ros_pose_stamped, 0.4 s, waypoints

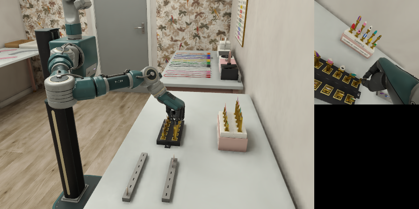R 585 -266 102, 2 1 -100, 100 -8 2, 0, tips 15 38 125, 17 51 125, 6 43 71, -10 41 63, -21 39 57. Base. Camera 685 -1215 579, -17 91 -39, 98 17 -2
pose: {position: {x: 0.5845, y: -0.2664, z: 0.1015}, orientation: {x: 0.733, y: 0.680, z: 0.011, w: 0.004}}
gripper: {position: 0.0000}
thumb: {thumb_x: 0.0152, thumb_y: 0.0376, thumb_z: 0.1249}
index: {index_x: 0.0169, index_y: 0.0512, index_z: 0.1255}
middle: {middle_x: 0.0058, middle_y: 0.0434, middle_z: 0.0709}
ring: {ring_x: -0.0101, ring_y: 0.0410, ring_z: 0.0629}
little: {little_x: -0.0215, little_y: 0.0392, little_z: 0.0567}
base: {forward: 0.0000, left: 0.0000, turn_left: 0.000}

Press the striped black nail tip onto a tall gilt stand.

pose: {position: {x: 0.5845, y: -0.2664, z: 0.1035}, orientation: {x: 0.735, y: 0.678, z: 0.011, w: 0.006}}
thumb: {thumb_x: 0.0153, thumb_y: 0.0362, thumb_z: 0.1250}
index: {index_x: 0.0169, index_y: 0.0525, index_z: 0.1259}
middle: {middle_x: 0.0058, middle_y: 0.0434, middle_z: 0.0708}
ring: {ring_x: -0.0103, ring_y: 0.0411, ring_z: 0.0632}
little: {little_x: -0.0209, little_y: 0.0392, little_z: 0.0570}
base: {forward: 0.0000, left: -0.0008, turn_left: -0.001}
